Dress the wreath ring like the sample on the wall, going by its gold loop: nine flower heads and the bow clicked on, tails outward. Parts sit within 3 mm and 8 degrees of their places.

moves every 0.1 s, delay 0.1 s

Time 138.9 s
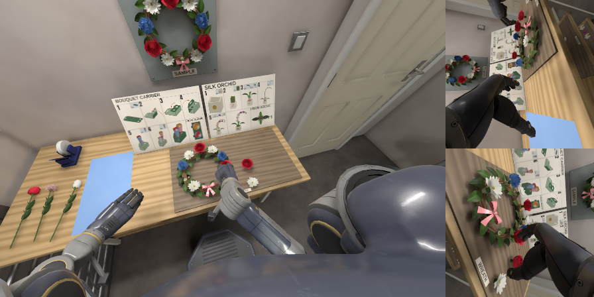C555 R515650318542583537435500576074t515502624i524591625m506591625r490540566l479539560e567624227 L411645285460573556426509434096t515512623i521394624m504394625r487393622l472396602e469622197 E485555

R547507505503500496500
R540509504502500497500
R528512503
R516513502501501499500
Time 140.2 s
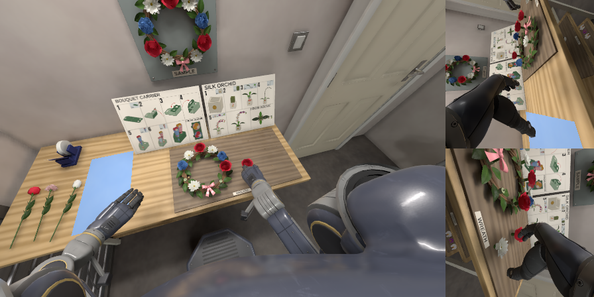C555 R537660321543583536435500576074t515502624i524591625m506591625r490540566l479539560e572616217 L411645285460573556426509434096t515512623i521394624m504394625r487393622l472396602e469622197 E485555

R501524501493500509500
R501520501496500505500
R500515500
R500508500
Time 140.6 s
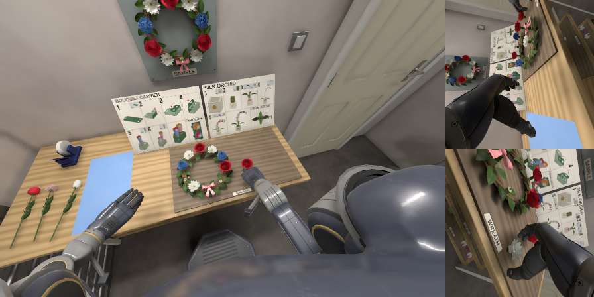C555 R536669321533590528435500576074t515502624i524591625m506591625r490540566l479539560e573617219 L411645285460573556426509434096t515512623i521394624m504394625r487393622l472396602e469622196 E485555

hold
hold
Rt500507500i500494500m500496500
Rt500514500i500486500m500488500
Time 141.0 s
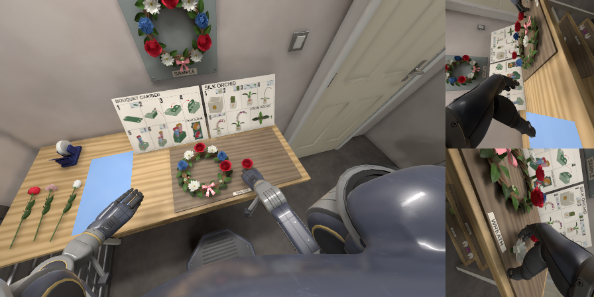C555 R536671321533590529435500576072t515503624i524590625m506591625r490540566l479539560e573618219 L411645285460573556426509434096t515512623i521394624m504394625r487393622l472396602e469622197 E485555

R500500499t500514500i500486500m500488500
Rt500512500i500487500m500488500
Rt500510500i500488500m500488500
Rt500509500i500494500m500489500
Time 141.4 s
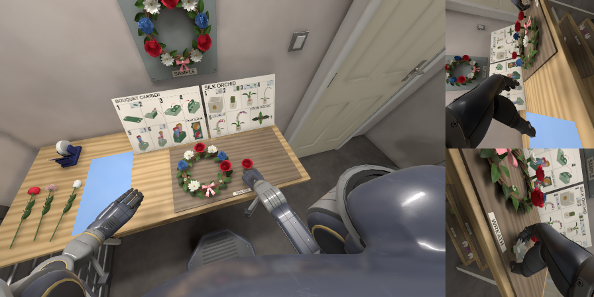C555 R536671321533590529435500576043t515518624i524574625m506577625r490540566l479539560e573617219 L411645285460573556426509434096t515512623i521394624m504394625r487393622l472396602e469622197 E485555

Rt500507500i500496500m500495500
Rt500502500i500498500m500497500
Rt500499500i500500501m501500500
Rt501502499i500499500m500498499r500500499l500500499
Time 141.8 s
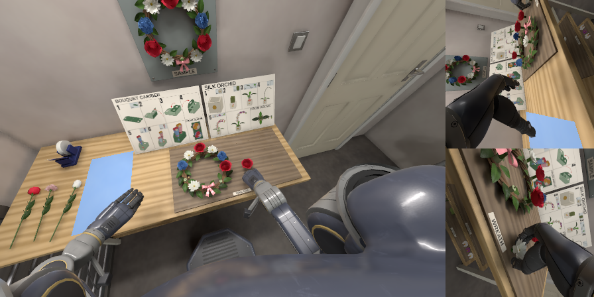C555 R536671321533590529435500576030t515524624i524569625m506569625r490540566l479539560e573617219 L411645285460573556426509434096t515512623i521394624m504394625r487393622l472396602e469622196 E485555

Rr500500497l500500497
Rt501504499i500498499m500497499
Rt500502500m500498500r500500497
Rr500501498l501501498
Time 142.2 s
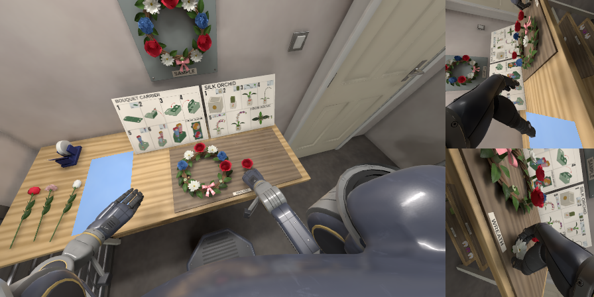C555 R536671321533590529435500576027t515526623i524568625m506567624r490540563l478539557e573617219 L411645285460573556426509434096t515512623i521394624m504394625r487393622l472396602e469622197 E485555

Rr500501498
hold
Rt500502500
R499500500
hold
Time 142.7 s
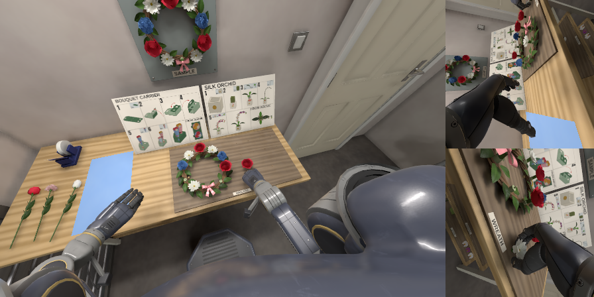C555 R536671321533590529435500576027t515526624i524568625m506566625r490541561l479540555e573618219 L411645285460573556426509434096t515512623i521394624m504394625r487393622l472396602e469622197 E485555

Ri500499500m500498500
R500500500
Rt499503500
hold
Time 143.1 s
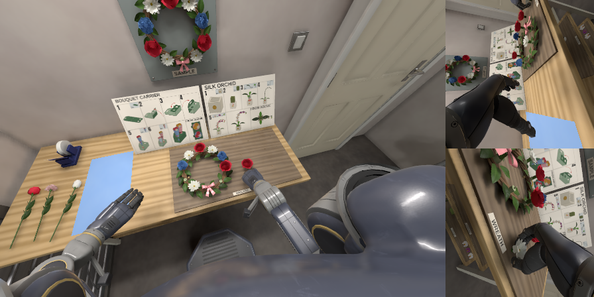C555 R536671321533590529435500576026t515526624i524568625m506566625r490541561l479540555e573618219 L411645285460573556426509434096t515512623i521394624m504394625r487393622l472396602e469622197 E485555

R500494500i500498500
R499485500t500503499m500498499
R491477499500499500500m500497499
R476472499500497500500t501504499
